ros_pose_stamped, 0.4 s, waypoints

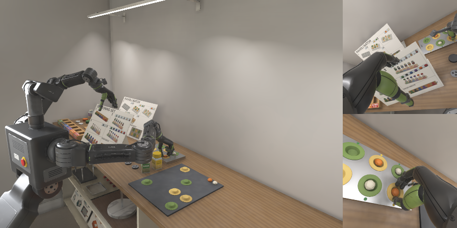R 618 -303 37, 0 0 -100, 89 -46 0, 25, tips 15 26 125, 24 67 126, 6 67 126, -10 40 63, -22 39 57. L 427 -12 317, 0 0 -100, -100 0 0, 96, tips 15 12 123, 21 -106 124, 4 -106 125, -13 -107 122, -28 -104 102. Base. Camera -457 -1135 645, 78 58 -25, 60 -80 3
right_pose: {position: {x: 0.6182, y: -0.3031, z: 0.0366}, orientation: {x: 0.855, y: 0.518, z: 0.002, w: 0.000}}
right_gripper: {position: 0.0254}
right_thumb: {thumb_x: 0.0147, thumb_y: 0.0264, thumb_z: 0.1245}
right_index: {index_x: 0.0239, index_y: 0.0668, index_z: 0.1255}
right_middle: {middle_x: 0.0063, middle_y: 0.0668, middle_z: 0.1255}
right_ring: {ring_x: -0.0100, ring_y: 0.0404, ring_z: 0.0633}
right_little: {little_x: -0.0217, little_y: 0.0394, little_z: 0.0567}
left_pose: {position: {x: 0.4267, y: -0.0122, z: 0.3172}, orientation: {x: 0.708, y: -0.707, z: -0.001, w: 0.001}}
left_gripper: {position: 0.0960}
left_thumb: {thumb_x: 0.0150, thumb_y: 0.0120, thumb_z: 0.1231}
left_index: {index_x: 0.0211, index_y: -0.1056, index_z: 0.1242}
left_middle: {middle_x: 0.0040, middle_y: -0.1062, middle_z: 0.1253}
left_ring: {ring_x: -0.0125, ring_y: -0.1069, ring_z: 0.1215}
left_little: {little_x: -0.0281, little_y: -0.1044, little_z: 0.1022}
base: {forward: 0.0000, left: 0.0000, turn_left: 0.000}

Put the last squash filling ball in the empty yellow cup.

right_pose: {position: {x: 0.6123, y: -0.3451, z: 0.0766}, orientation: {x: 0.852, y: 0.523, z: 0.001, w: 0.005}}
right_gripper: {position: 0.0336}
right_thumb: {thumb_x: 0.0147, thumb_y: 0.0221, thumb_z: 0.1245}
right_index: {index_x: 0.0239, index_y: 0.0716, index_z: 0.1255}
right_middle: {middle_x: 0.0063, middle_y: 0.0717, middle_z: 0.1255}
right_ring: {ring_x: -0.0100, ring_y: 0.0404, ring_z: 0.0648}
right_little: {little_x: -0.0212, little_y: 0.0394, little_z: 0.0581}
left_pose: {position: {x: 0.4266, y: -0.0123, z: 0.3174}, orientation: {x: 0.708, y: -0.707, z: 0.000, w: 0.001}}
base: {forward: 0.0000, left: -0.0002, turn_left: 0.000}
